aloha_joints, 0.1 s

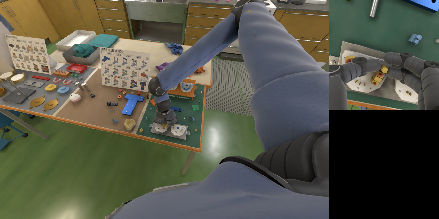R joints 96 32 -129 126 -66 -25 -70, 571 -206 31, 15 -14 -98, -34 -94 8, 6, tips 0 -17 159, 15 9 159, -15 15 161. Torso joints 799. Base. Head -20 52. Camera 128 -32 787, 58 -21 -79, -34 -94 0
[1.677, 0.567, -2.248, 2.200, -1.151, -0.433, -1.222, 0.04, 0.000, -0.017, 0.159, 0.015, 0.009, 0.159, -0.015, 0.015, 0.161, 0.799, 0.000, 0.000, 0.000, -0.349, 0.907]

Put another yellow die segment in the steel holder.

[1.672, 0.566, -2.248, 2.196, -1.148, -0.437, -1.226, 0.00, 0.000, -0.013, 0.158, 0.015, 0.009, 0.159, -0.015, 0.010, 0.159, 0.799, 0.000, 0.000, -0.001, -0.349, 0.907]
